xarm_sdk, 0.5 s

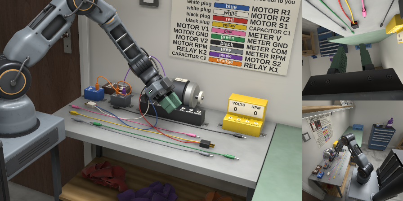R 420 -393 924, -12 -75 -65, 99 -16 0, 32. Base. Camera -733 -807 1492, 84 36 -41, 41 -91 3
arm.set_servo_cartesian([419.9, -393.0, 923.8, 179.9, 49.7, 80.9])
arm.set_gripper_position(286)
base.move(0.0, 0.0, 0.0)

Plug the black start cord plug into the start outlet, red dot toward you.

arm.set_servo_cartesian([409.2, -461.6, 859.7, 179.5, 57.8, 91.3])
base.move(0.1, 0.0, 0.0)
